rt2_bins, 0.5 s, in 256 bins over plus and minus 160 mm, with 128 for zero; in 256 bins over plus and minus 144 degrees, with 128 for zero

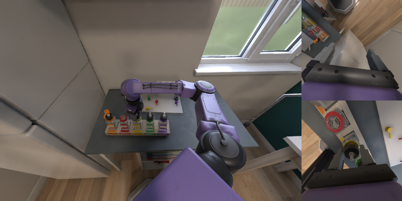R 440 -196 161, 0 0 -100, 52 -85 1, 47. L 379 250 534, 0 0 -100, 0 100 0, 94. Base. Head -38 46. Camera 114 -49 650, 55 -43 -72, -61 -79 0

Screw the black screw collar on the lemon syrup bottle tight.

0 128 128 128 128 128 128 163 128 128 128 128 128 128 0 128 128 128 128 128
